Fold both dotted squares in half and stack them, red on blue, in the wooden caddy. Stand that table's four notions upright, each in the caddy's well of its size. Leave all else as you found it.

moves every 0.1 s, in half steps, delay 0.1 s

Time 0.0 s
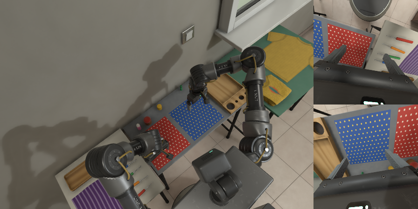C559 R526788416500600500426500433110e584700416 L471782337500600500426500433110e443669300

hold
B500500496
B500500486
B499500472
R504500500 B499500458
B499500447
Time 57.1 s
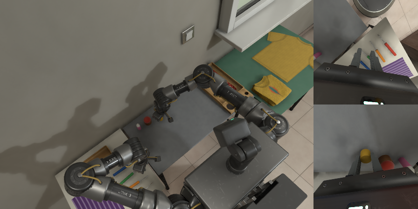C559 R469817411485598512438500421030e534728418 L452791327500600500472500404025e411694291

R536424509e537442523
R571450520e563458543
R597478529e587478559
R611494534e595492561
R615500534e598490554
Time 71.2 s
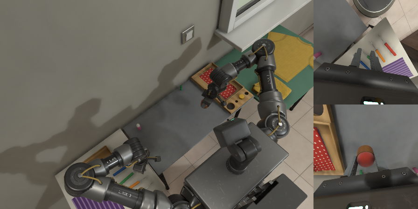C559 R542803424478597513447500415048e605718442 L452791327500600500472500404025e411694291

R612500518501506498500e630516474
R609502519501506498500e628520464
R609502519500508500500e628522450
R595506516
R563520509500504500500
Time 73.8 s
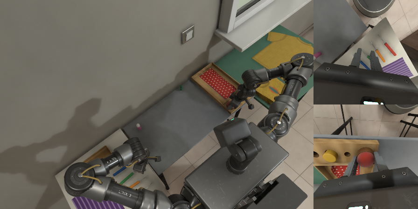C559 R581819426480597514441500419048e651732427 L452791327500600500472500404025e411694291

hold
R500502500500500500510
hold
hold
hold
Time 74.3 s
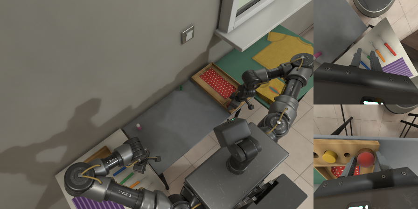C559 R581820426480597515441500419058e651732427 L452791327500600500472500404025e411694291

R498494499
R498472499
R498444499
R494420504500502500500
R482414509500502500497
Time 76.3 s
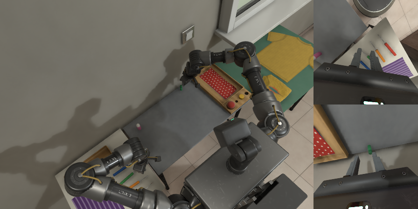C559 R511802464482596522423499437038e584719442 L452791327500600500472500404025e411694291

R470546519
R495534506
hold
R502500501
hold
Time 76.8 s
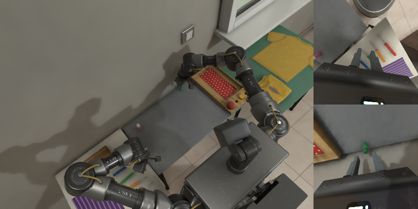C559 R505810467482596523421500438038e574724440 L452791327500600500472500404025e411694291

hold
hold
hold
R501518498
R499538497
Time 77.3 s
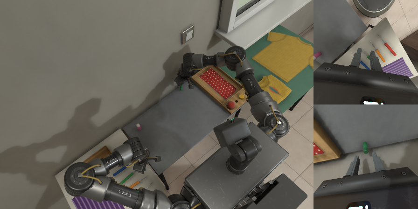C559 R505810467482595523421500438038e574724440 L452791327500600500472500404025e411694291

R497548496
R496542498
R499526497
R501510498
hold
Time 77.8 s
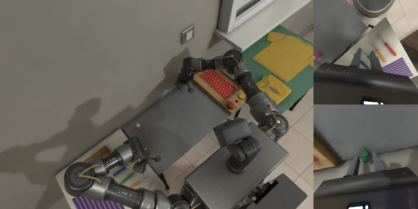C559 R504819467482596523421500438038e573731440 L452791327500600500472500404025e411694291

hold
hold
R500500500500502500462
hold
R500500500
hold
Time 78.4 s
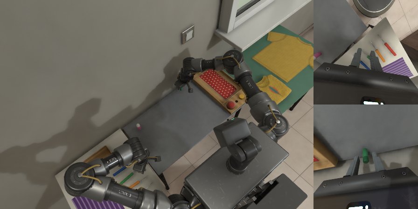C559 R504819467482595524421500439031e573731440 L452791327500600500472500404025e411694291

hold
hold
R500484500
R500458500
R505428498500498500500e515448501
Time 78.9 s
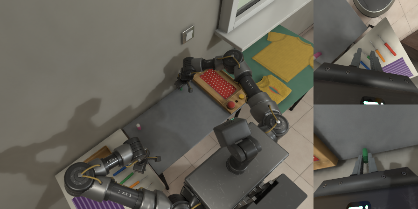C559 R504817467482595524421500439014e573730440 L452791327500600500472500404025e411694291

R514412494500494500500
R542424483498486499500
R575454471498474499500
R602482462498464499500
R614496457500460500500e633492507
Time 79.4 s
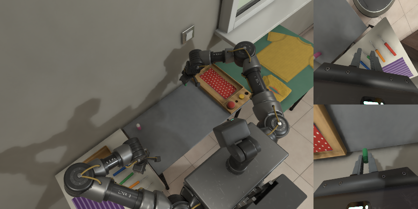C559 R514801463479595521429500429014e584719442 L452791327500600500472500404025e411694291

R615500455500458500500
R614502452498458499500
R611502453498458499500
R613502454498458499500
R613500454498458499500
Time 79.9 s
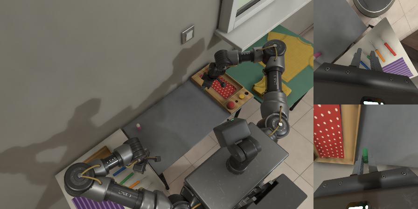C559 R543801451473595513459501409014e617719441 L452791327500600500472500404025e411694291

R616500453498458499500e621514456
R616502453498458499500e621514447
R616502453500458500500
R613504454500460500500
R613506454498460499500
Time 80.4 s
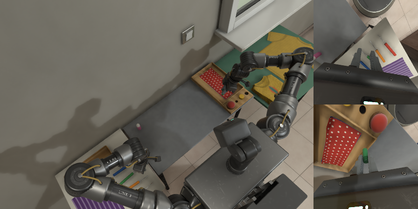C559 R571801440470595503494501400014e648724429 L452791327500600500472500404025e411694291

R593518462498466499500
R556536477498478499500
R526538488
R508524497
hold
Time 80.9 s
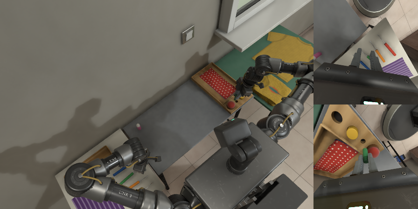C559 R587807433471595495513499401014e664731417 L452791327500600500472500404025e411694291

hold
hold
hold
hold
hold
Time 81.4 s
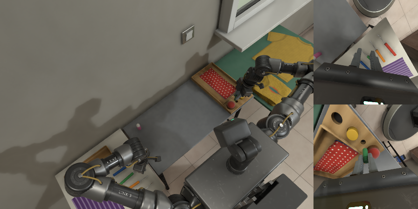C559 R587807433471595496513500401014e664731416 L452791327500600500472500404025e411694291

R513512502500498500500
R522524505
R522530505
R512528504
R504526500
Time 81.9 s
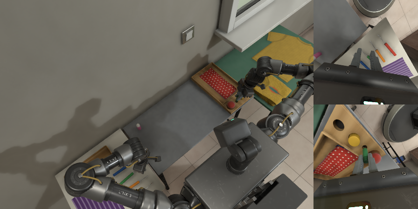C559 R591811434471595495514499401014e666732415 L452791327500600500472500404025e411694291

R500524500
R500520500
R500518500
R500512500
hold
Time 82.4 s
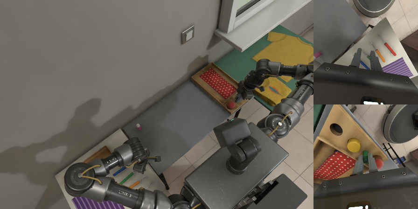C559 R591817434471596495514499401014e665733415 L452791327500600500472500404025e411694291

R500500500
hold
hold
R500500500500500500510
R500500500500500500509
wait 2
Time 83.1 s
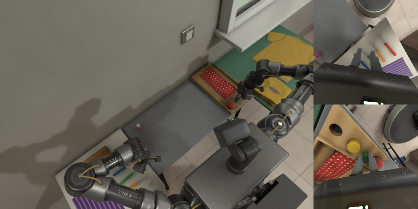C559 R591817434471595495514500401024e665733415 L452791327500600500472500404025e411694291

R500484500
R500458500
R492434498
R477420493500502500500
R448434487500504500503
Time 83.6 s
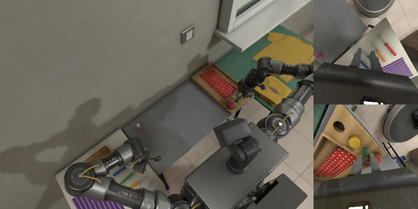C559 R591810434470595496514500401023e666732414 L452791327500600500472500404025e411694291

R416462480500506500500e437464553
R392488475500506500504e411458569
R382498472500506500500
R384502473500506500500
R383498470500506500500
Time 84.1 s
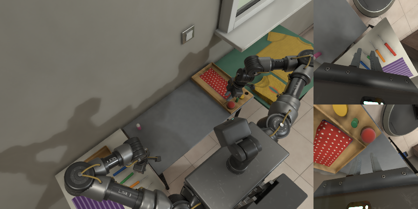C559 R570801430471596498509500400027e650724427 L452791327500600500472500404025e411694292

R385498471500508500503
R385500471499508502500e367478542
R385500471499508502500e369478533
R385500471500506500500e365478524
R387498472500506500503
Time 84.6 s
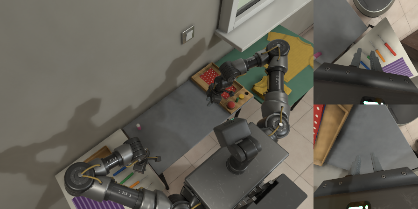C559 R541801422471596499503500400030e617718440 L452791327500600500472500404025e411694291

R387498472500506500500
R385498471499508502500
R385498471501508503500
R387500472502508501503e378494479
R386500474500506500500e380494471
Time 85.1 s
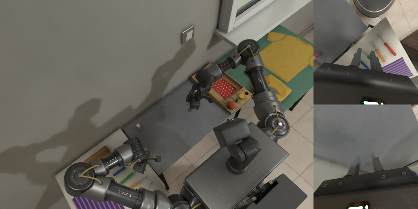C559 R512801415471596501496500400033e584716441 L452791327500600500472500404025e411694291

R386498474500506500500e387496466
R387498472500508500500e393500459
R385498471502508501503e396506454
R385500471501508503500e399506447
R387498472501506503500
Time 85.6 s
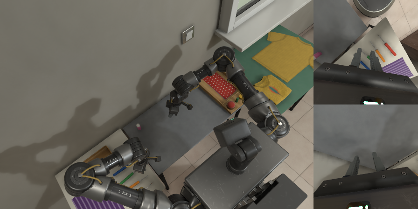C559 R483801408471596503490500400039e555716432 L452791327500600500472500404025e411694291

R386498474502506501500
R386498474500506500504
R386500474500508500500
R387500475501508503500
R387500475501508503500
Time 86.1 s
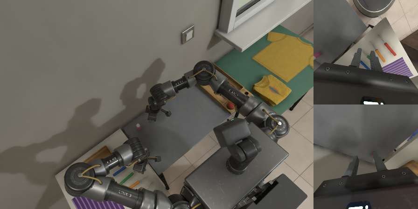C559 R454801401472596504484499401043e530719414 L452791327500600500472500404025e411694291

R406510477
R440526485502504501500
R470530496
R492520503
hold
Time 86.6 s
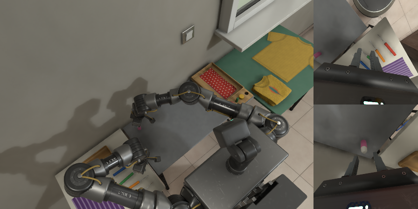C559 R434805396472596505480500402043e514725393 L452791326500600500472500404025e411694291

R501500503
hold
hold
hold
R502516501e500504500
